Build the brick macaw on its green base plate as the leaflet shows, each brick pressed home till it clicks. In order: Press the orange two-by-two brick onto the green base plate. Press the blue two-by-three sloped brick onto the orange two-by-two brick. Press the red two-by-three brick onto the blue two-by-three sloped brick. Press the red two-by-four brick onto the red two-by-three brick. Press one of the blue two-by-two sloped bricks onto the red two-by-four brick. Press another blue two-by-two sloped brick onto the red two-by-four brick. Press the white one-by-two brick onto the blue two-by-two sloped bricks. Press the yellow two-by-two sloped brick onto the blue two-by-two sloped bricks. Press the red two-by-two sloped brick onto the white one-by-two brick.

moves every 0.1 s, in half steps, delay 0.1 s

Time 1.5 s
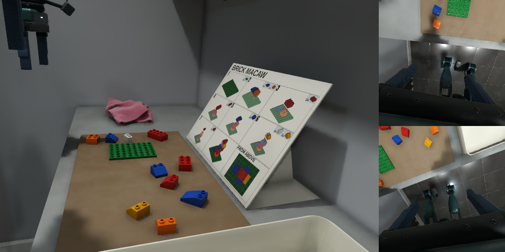C518 R435508340500600500517500402110e427484273 L403523420499600500518500402110e343452463

hold
B504502501
B513507505
B525515511
B537522516
B546527519
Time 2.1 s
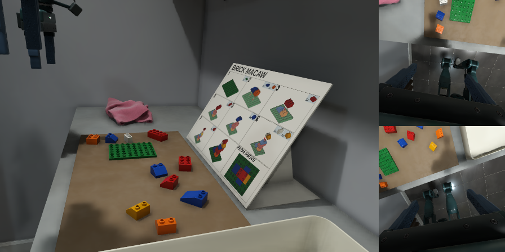C518 R441508347500600501520501402110e433484278 L407523426499600500520500402110e346452467

B551529521
B552530521
B549529520
B544526518
B535521515
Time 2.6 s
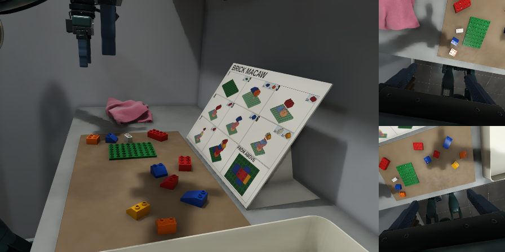C518 R464508377500600500527500404110e460484306 L424523453499600500527500404110e359452488

B524514510
B511506505
hold
hold
hold
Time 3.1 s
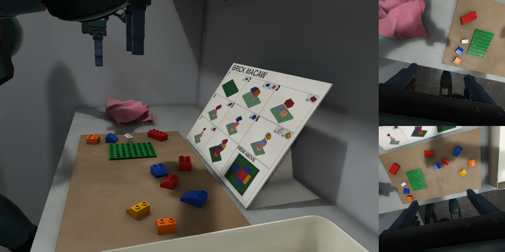C518 R471508386500600500529500404110e471484318 L429523461499600500530500405110e364453497

hold
hold
hold
L500508510500502500460
L501520524500504497460
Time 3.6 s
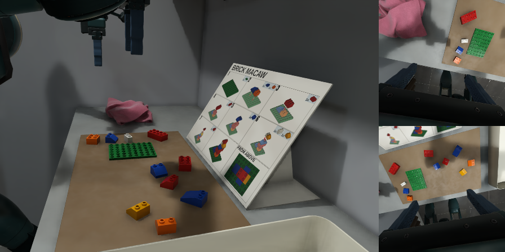C518 R471508386500600500529500404110e471484318 L429523461499600500530500404108e364452497

L500538547500506497460
L500554560500508500460
L502570546500510500460
L502580516500512500467
L502568466502512499500
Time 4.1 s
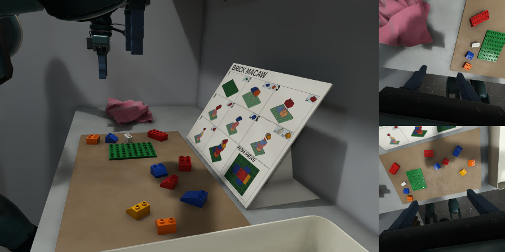C518 R471508386500600500529500404110e471484318 L429537472500600500522500403063e362461503

L503550423502510499500
L504542402502510499500
L503544400500510500500e594480462
L502556409500512500500e599516476
L502566419500512500500e601536482
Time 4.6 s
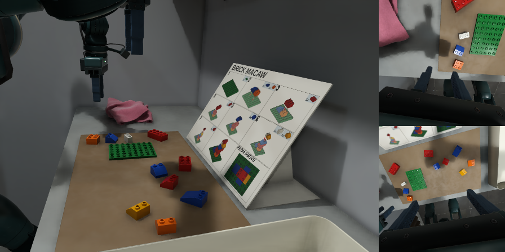C518 R471508386500600500529500404110e471484318 L429551451500600501512501401044e380457498

L502570436499510498500e589548486
L503564453499510498500e572546486
L503548470
L502530483499504498500
L500514493
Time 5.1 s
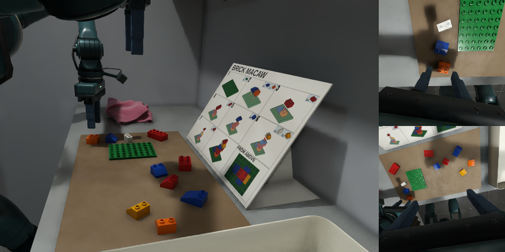C518 R471508386500600500529500404110e471484318 L430566438500600500504500400044e402467493

hold
hold
hold
L498490507
L493478518
L486458535
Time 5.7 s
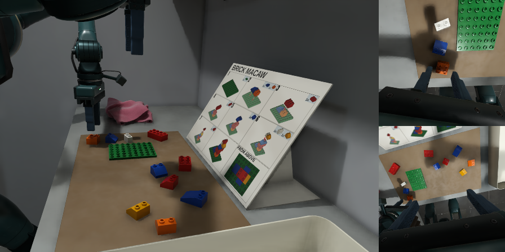C518 R471508386500600500529500404110e471484318 L430567438500600500503500400044e403467493

L480442550
L477430560
L475424564500500503500
L474424562e390524543
L474424562e396534535
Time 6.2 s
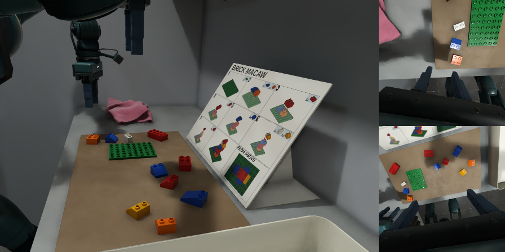C518 R471508386500600500529500404110e471484318 L425551451501600500503500400044e379465503

L475422564
L475424564
L477430557501502502500
L482444543
L500492500
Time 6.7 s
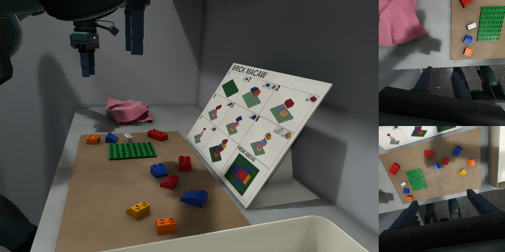C518 R471508386500600500529500404110e471484318 L418531467501600500503500400044e355476509

L520544457
L528572437501498502500
L527576432
L525576434
L527576435500500497500e606476465
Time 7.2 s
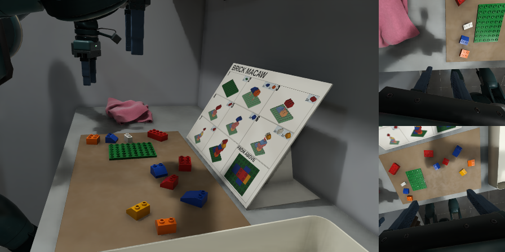C518 R471508386500600500529500404110e471484318 L422541458499600500503500400044e367467506

L527578435e611490462
L525578436e612500456
L522570446e599510456
L519562456e580518463
L513546470e553522478
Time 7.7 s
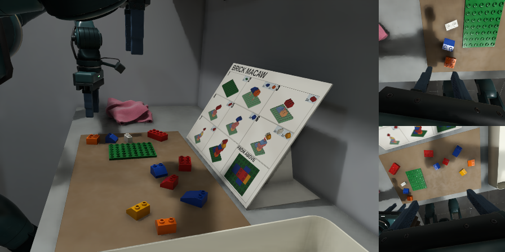C518 R471508386500600500529500404110e471484318 L428561442500600501503501400044e395464496

L507528482e530524493
L504512492
L500504497
hold
hold
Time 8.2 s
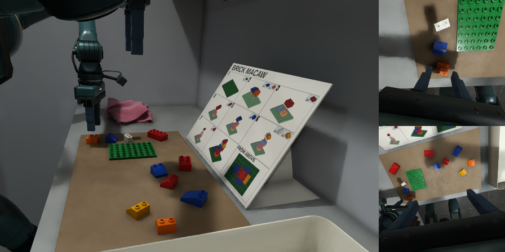C518 R471508386500600500529500404110e471484318 L430567438500600500503500400044e404468493

L496492508
L493478518
L486458535
L480440550
L476430558
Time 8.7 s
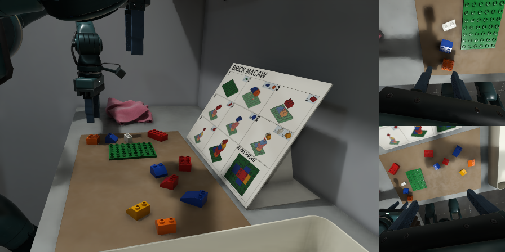C518 R471508386500600500529500404110e471484318 L428561443501600500503500400044e396466497

L475426561
L475424564
L473424565500500503500e395532533
L473424565e406544528
L475424564e423546520
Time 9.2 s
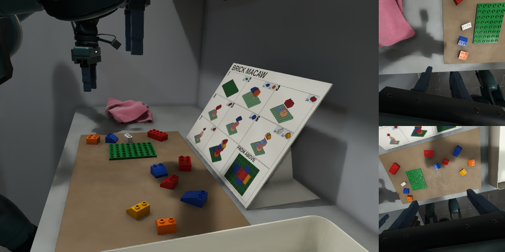C518 R471508386500600500529500404110e471484318 L421541459501600499503499400044e367469507

L477428557
L484444542
L500494500
L519544458
L527570435
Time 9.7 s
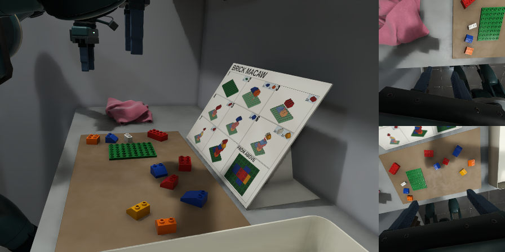C518 R471508386500600500529500404110e471484318 L418531467500600499503499400044e354477510

L527576432
L527576435
L527576435
L527578435500500497500e611488462
L525578436
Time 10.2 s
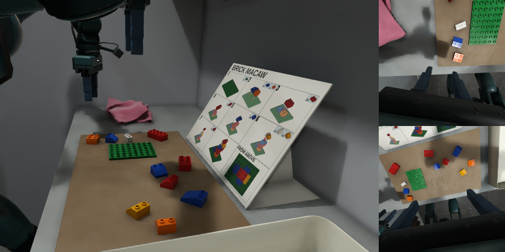C518 R471508386500600500529500404110e471484318 L425551450499600500503500400044e378464503

L522572446
L518562457
L513544470
L507528482
L504514492
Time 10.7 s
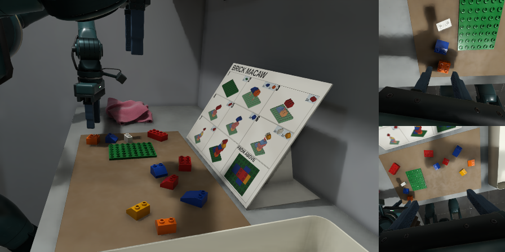C518 R471508386500600500529500404110e471484318 L430566438500600500503500400044e402466493

hold
hold
hold
L496490508
L493478518
L486458535
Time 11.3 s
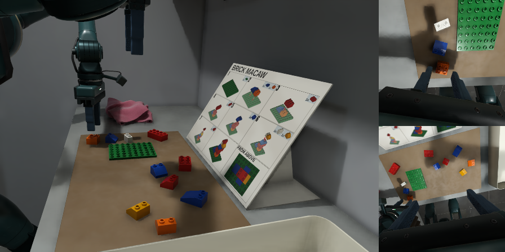C518 R471508386500600500529500404110e471484318 L430567438500600500503500400044e403466493

L481440552
L477428560
L474426562e387510547
L474424562500500503500
L475424564
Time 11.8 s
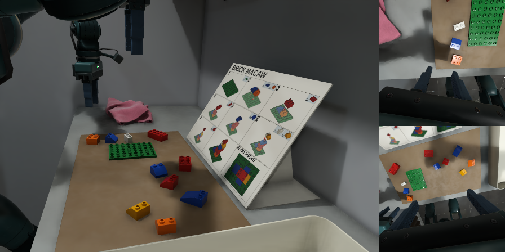C518 R471508386500600500529500404110e471484318 L425551451501600500503500400044e379465503

L475424564
L474424562
L477428557
L484444542501500502500
L501494502
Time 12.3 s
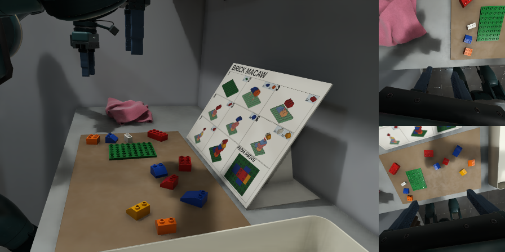C518 R471508386500600500529500404110e471484318 L418531467501600499503499400044e355475509

L519544458
L525570436e574452482
L527574432
L527576435
L527576435500500497500
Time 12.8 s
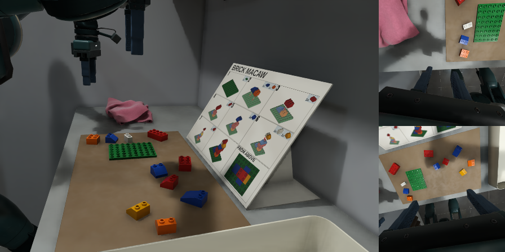C518 R471508386500600500529500404110e471484318 L422540458499600500503500400044e367467506

L527578435
L525576436
L522572446
L518562457e578530471
L513544470e550540490
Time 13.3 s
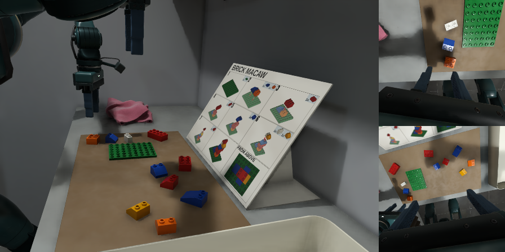C518 R471508386500600500529500404110e471484318 L428561442500600500503500400044e396463495

L508528484e529534498
L505514494e513516500
L500504497e503506500
hold
hold
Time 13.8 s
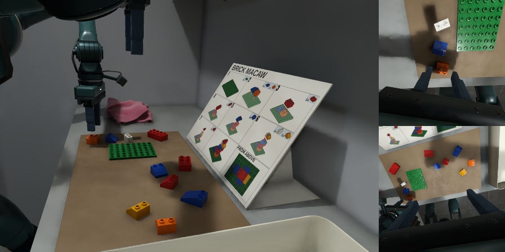C518 R471508386500600500529500404110e471484318 L430568438500600500503500400044e403469494

L499490508
L494478519
L486458535
L479442548
L476430558
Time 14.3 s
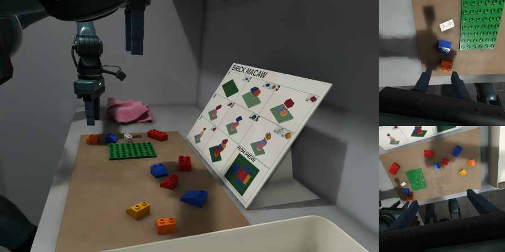C518 R471508386500600500529500404110e471484318 L429563442500600500503500400044e396467497

L474426562
L475424564
L475424564e400532533
L475424564
L475424564500500503500
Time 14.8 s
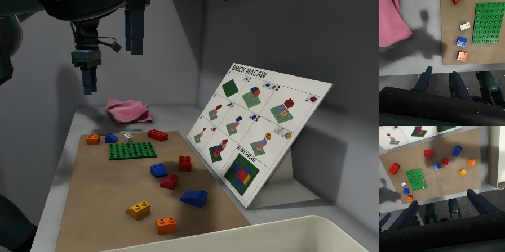C518 R471508386500600500529500404110e471484318 L422543458501600500503500400044e367470507

L477430557
L484444542
L502494499
L519544458
L526570438
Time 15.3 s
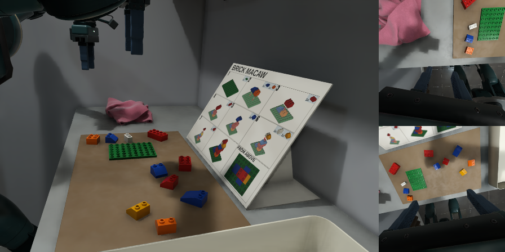C518 R471508386500600500529500404110e471484318 L418529468501600499503499400044e354477510

L527574432e586456478
L525576434502500499500e598468474
L527576435e605474467
L527576435e609480459
L525576436e609496456
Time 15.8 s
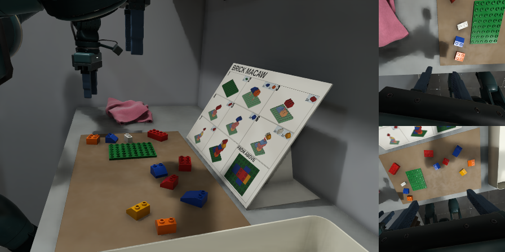C518 R471508386500600500529500404110e471484318 L425549451499600501502501400044e378466504

L524572445
L519562456
L513544470
L507528482
L502514493
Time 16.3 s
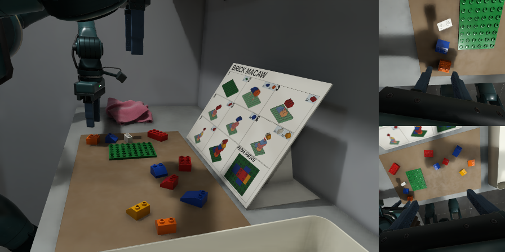C518 R471508386500600500529500404110e471484318 L430566438499600500502500400044e402467494

hold
hold
L498490507
L493478518
L486458535
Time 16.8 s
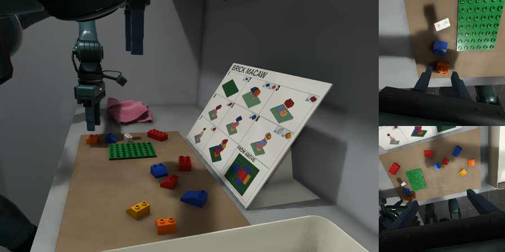C518 R471508386500600500529500404110e471484318 L430567438500600500502500400044e403468494

L480440550
L476430558
L475426561
L475424564e388522541
L473424565
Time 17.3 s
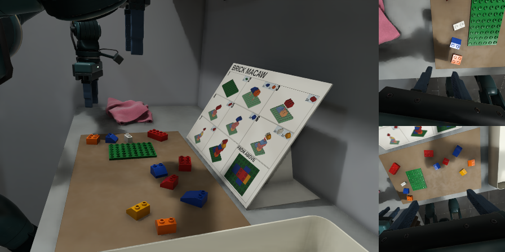C518 R471508386500600500529500404110e471484318 L425551451501600500503500400044e379465503

L473424565
L475424564
L477430557
L484444542500500503500
L502492499
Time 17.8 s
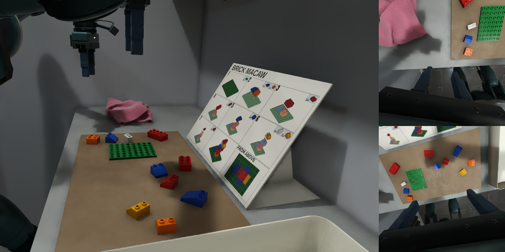C518 R471508386500600500529500404110e471484318 L418531467501600500503500400044e355476509

L519544458
L525572436503498500500
L527576432e587456480
L527576432
L527576435
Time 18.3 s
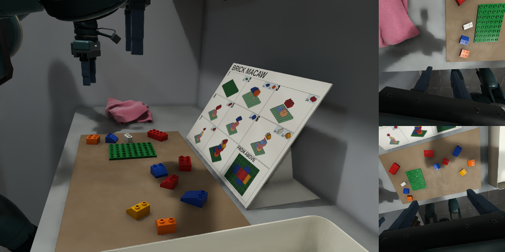C518 R471508386500600500529500404110e471484318 L422541458500600500503500400044e367468506

L527578435
L526576438
L522570446
L519562456
L513546470
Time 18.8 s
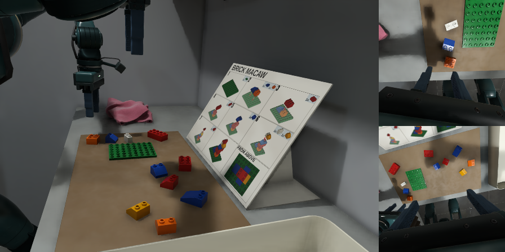C518 R471508386500600500529500404110e471484318 L428560442499600500503500400044e395464496

L507528482e530516487
L502514493e512512499
hold
hold
hold
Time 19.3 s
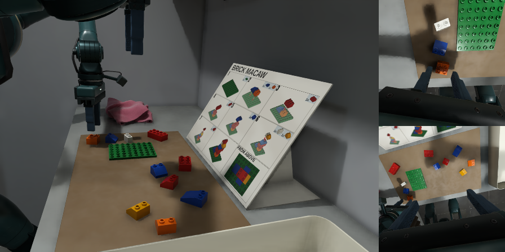C518 R471508386500600500529500404110e471484318 L430568438500600499503499400044e404467493

L498490507502500499500
L493478518
L486458535500500500500
L481440552
L477430560
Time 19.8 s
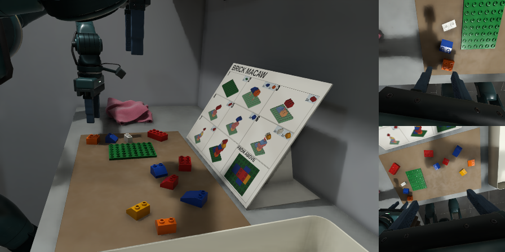C518 R471508386500600500529500404110e471484318 L428561443500600500503500400044e397465496

L474426562
L474424562
L474424562
L473424565500500503500e406544528
L475424564
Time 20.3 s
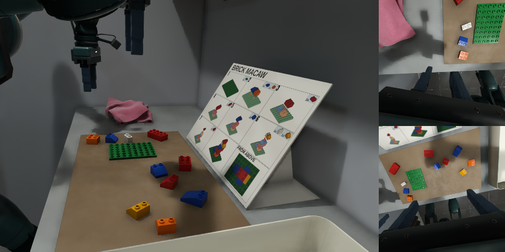C518 R471508386500600500529500404110e471484318 L421541459501600500503500400044e367467506

L477428557
L484444542
L500494500
L519544458
L528570437
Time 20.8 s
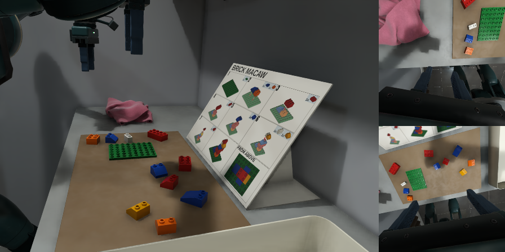C518 R471508386500600500529500404110e471484318 L418531467500600499503499400044e354475509

L527574432
L525576434e598464471
L527576435500500497500e608476464
L527578435e612486459
L525578436e611498455
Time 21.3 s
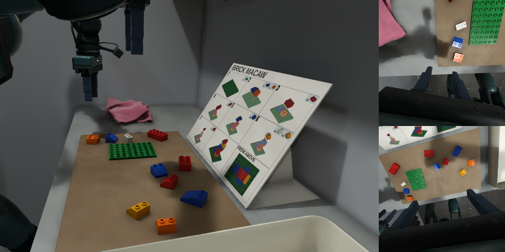C518 R471508386500600500529500404110e471484318 L425551450500600501503501400044e378463502

L522572446e599510456
L518562457e580528470
L513544470e552536486
L508528484e528530497
L504512492e512516499
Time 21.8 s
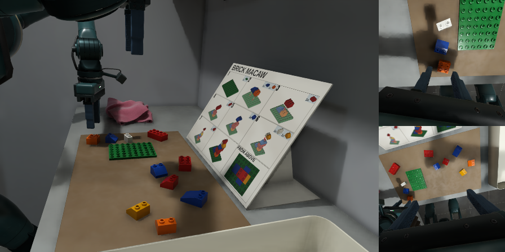C518 R471508386500600500529500404110e471484318 L430567438500600500503500400044e402467494

Le503506500
L500500500
hold
hold
L498492507
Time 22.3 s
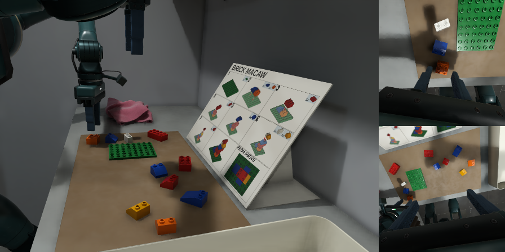C518 R471508386500600500529500404110e471484318 L430567438500600500503500400044e403469494

L493478518
L486458535
L480440550
L476430558
L474426562
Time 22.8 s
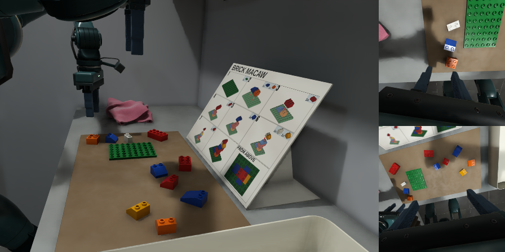C518 R471508386500600500529500404110e471484318 L427557446501600500503500400044e391467500

L475424564
L475424564e400532533
L475424564e410542527
L475424564500500503500
L477428557
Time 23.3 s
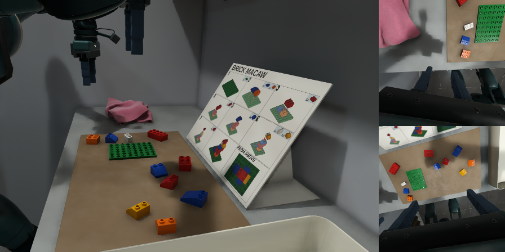C518 R471508386500600500529500404110e471484318 L420537463501600499503499400044e362473509

L484444542
L500494500
L518544457
L527570435503500500500
L528576434
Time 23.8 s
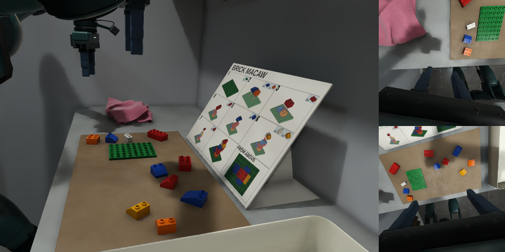C518 R471508386500600500529500404110e471484318 L420535463500600500503500400044e358474509

L527576435e596464471
L527576435e605476467
L527576435e610488460
L525576436e609498456
L522570446e598510457
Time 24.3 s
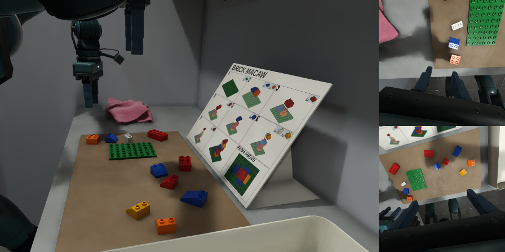C518 R471508386500600500529500404110e471484318 L426555446499600500503500400044e384465501

L519562456e580516463
L513544470e554518472
L507528482
L504512492
hold
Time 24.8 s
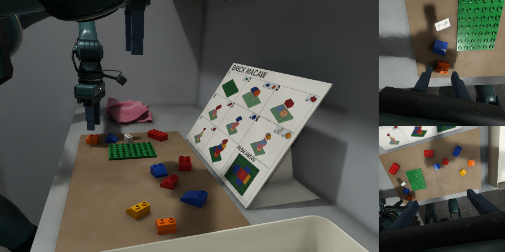C518 R471508386500600500529500404110e471484318 L430567438500600500503500400044e403468493

hold
hold
L496490508
L493478518
L486458535
L481442552
